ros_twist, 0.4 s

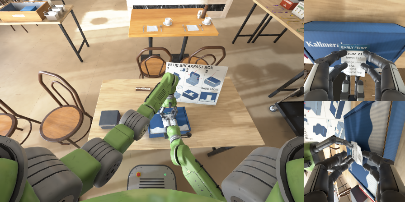R 396 -110 126, 82 6 -57, -56 -5 -82, 35, tips 19 -25 147, 18 26 147, -18 31 147, -18 -24 147. L 460 -106 107, -33 -4 -94, 10 -99 1, 38, tips 18 28 147, 18 -26 146, -18 -25 147, -18 25 147. Base. Head 0 57. Camera 101 -1 828, 55 0 -84, 0 -100 0

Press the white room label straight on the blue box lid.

right_twist: {linear: {x: -0.042, y: -0.004, z: 0.005}, angular: {x: 0.00, y: 0.00, z: 0.00}}
right_gripper: {position: 0.034}
right_thumb: {thumb_x: 0.000, thumb_y: 0.000, thumb_z: 0.000}
right_index: {index_x: 0.000, index_y: 0.000, index_z: 0.000}
right_middle: {middle_x: 0.000, middle_y: -0.017, middle_z: 0.001}
right_ring: {ring_x: 0.000, ring_y: 0.000, ring_z: 0.000}
left_twist: {linear: {x: -0.001, y: 0.000, z: 0.000}, angular: {x: 0.00, y: 0.00, z: 0.00}}
left_gripper: {position: 0.053}
left_thumb: {thumb_x: 0.000, thumb_y: -0.005, thumb_z: -0.002}
left_index: {index_x: 0.000, index_y: 0.000, index_z: 0.000}
left_middle: {middle_x: 0.000, middle_y: 0.000, middle_z: 0.000}
left_ring: {ring_x: 0.000, ring_y: 0.000, ring_z: 0.000}
cmd_vel: {linear: {x: 0.000, y: 0.000}, angular: {z: 0.000}}
head: {pan: 0.00, tilt: 0.00}
